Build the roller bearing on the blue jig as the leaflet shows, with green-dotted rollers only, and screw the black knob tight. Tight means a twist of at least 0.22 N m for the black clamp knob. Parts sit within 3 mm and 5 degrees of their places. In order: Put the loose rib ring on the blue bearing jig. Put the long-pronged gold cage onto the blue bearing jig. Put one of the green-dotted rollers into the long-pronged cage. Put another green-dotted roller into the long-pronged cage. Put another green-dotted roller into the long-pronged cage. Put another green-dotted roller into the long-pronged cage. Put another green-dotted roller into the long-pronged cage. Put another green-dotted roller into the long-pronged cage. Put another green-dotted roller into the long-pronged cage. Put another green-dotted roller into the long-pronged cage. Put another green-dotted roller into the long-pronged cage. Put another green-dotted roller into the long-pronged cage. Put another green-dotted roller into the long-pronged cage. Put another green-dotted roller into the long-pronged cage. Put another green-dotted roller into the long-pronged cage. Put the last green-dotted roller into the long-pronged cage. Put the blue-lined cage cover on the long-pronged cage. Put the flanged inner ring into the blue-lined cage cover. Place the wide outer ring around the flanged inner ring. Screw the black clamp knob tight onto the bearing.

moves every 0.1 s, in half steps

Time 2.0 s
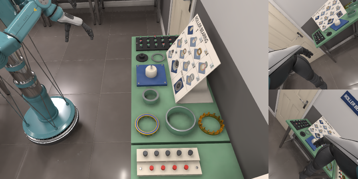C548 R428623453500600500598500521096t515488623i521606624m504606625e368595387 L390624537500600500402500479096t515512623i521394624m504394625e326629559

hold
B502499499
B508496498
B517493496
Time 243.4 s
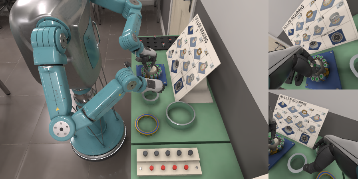C548 R514660398500591542600500500042t515507624i515586625m507544574e430644344 L512667444500600500414500448003t516466624i516439625m506455563e492615505

L488550481
L497532497e489526496
hold
L500502500
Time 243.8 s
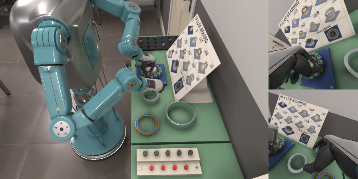C548 R514660398500591542600500500042t515507624i515586625m507544574e431644344 L511673443500600499414499448003t516466624i516439625m506455563e490620503

hold
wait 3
L499504501
L499508501
L499512501
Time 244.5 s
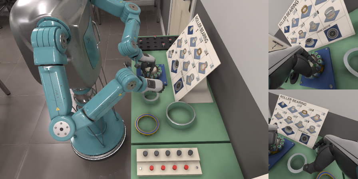C548 R514660398500591542600500500042t515507624i515586625m507544574e431644344 L511674443500600499414499448003t516466624i516439625m506455563e490621503

L500514500
L500516500
L499518499
hold
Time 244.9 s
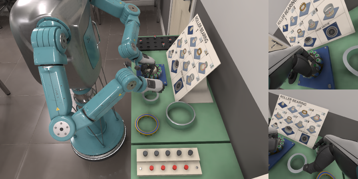C548 R514660398500591542600500500042t515507624i515586625m507544574e431644344 L511677443500600499414499448003t515466624i516439625m506455563e489622503

hold
L501500501
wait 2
Lt502488496i502512496
Lt500499500i500501500
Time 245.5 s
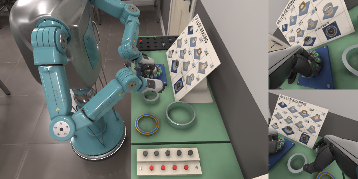C548 R514660398500591543600500500042t515507624i515586625m507544574e431644344 L511678443500600499414499448004t516467624i516439625m506455563e489622503

Lt500501500i500499500
Lt500501500i500498500
Lt500501499i500497500
Lt500501499i499496500
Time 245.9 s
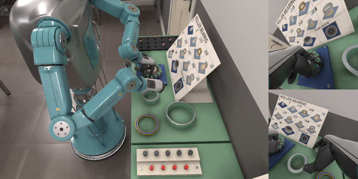C548 R514660398500591543600500500042t515507624i515586625m507544574e431644344 L511678443500600499414499448008t515470624i516439624m506455563e489622503

Lt500501499i499495500
Li499494501
R500502500503498500500 L501490501i499493501
R503506500510498502500 L500472500
